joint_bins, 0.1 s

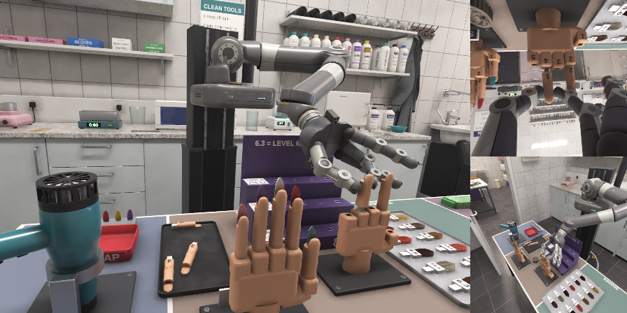R joints -66 88 -64 129 11 -63 19, 677 4 193, 87 -8 -49, 15 98 11, 17, tips 0 -21 176, 30 105 171, 0 19 178, -30 106 171. Torso joints 897. Camera 998 -436 342, -86 45 -22, 45 89 5

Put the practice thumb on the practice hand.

128 129 129 127 129 128 128 3 128 128 128 128 129 128 128 128 128 128 129 127 128
